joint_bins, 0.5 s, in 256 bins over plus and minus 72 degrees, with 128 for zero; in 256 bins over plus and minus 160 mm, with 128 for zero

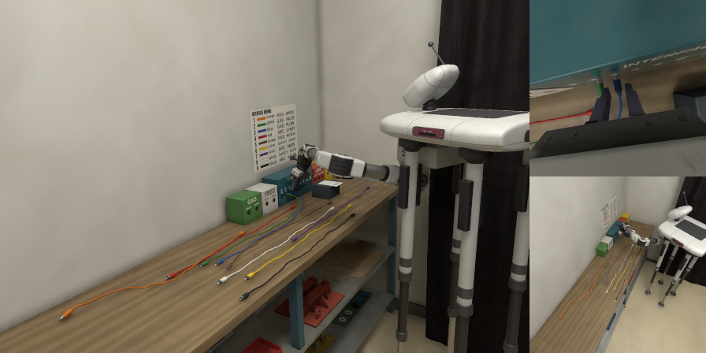R joints -85 106 89 102 92 70 -46, 744 315 87, 39 19 -90, 44 -90 0, 26. Torso joints 559. Base. Camera -928 1254 668, 88 -40 -26, -43 -90 -7

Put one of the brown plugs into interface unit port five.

116 124 116 137 114 129 167 61 128 128 128 128
